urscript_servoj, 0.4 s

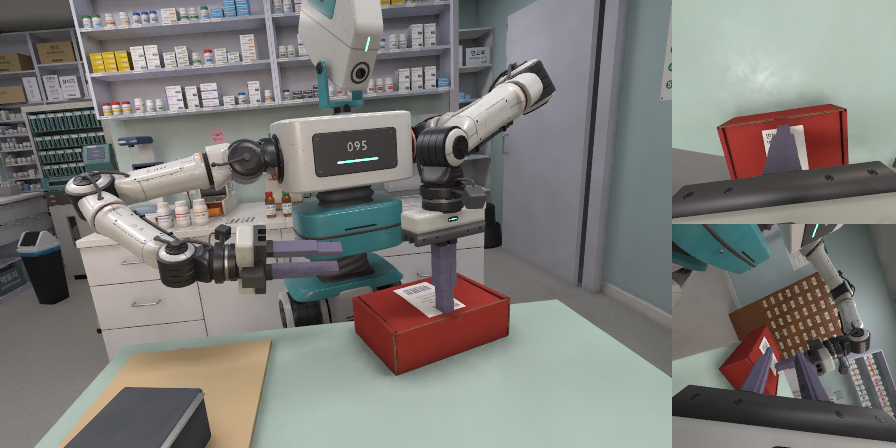R joints 15 85 -41 122 -9 46 -168, 340 -138 1022, 12 99 -12, 53 4 85, 40. L joints 111 11 -114 90 -69 72 75, 451 17 945, 0 0 -100, 6 -100 0, 0. Torso joints 365. Base. Camera 938 -318 1242, -92 29 -24, 32 94 -9
servoj([0.2698, 1.4851, -0.7165, 2.1289, -0.1652, 0.8057, -2.9347]) # right
rq_move(175) # right
servoj([1.9328, 0.1892, -1.9839, 1.5687, -1.1982, 1.2547, 1.3021]) # left
rq_move(255) # left
set_torso([0.365])
set_base([0.000, 0.000, 0.0000])

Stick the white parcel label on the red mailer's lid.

servoj([0.2648, 1.5312, -0.6971, 2.0928, -0.1073, 0.8746, -2.9582]) # right
servoj([1.9270, 0.1880, -1.9888, 1.5709, -1.2041, 1.2454, 1.3047]) # left
rq_move(251) # left
set_base([0.000, 0.000, 0.0001])
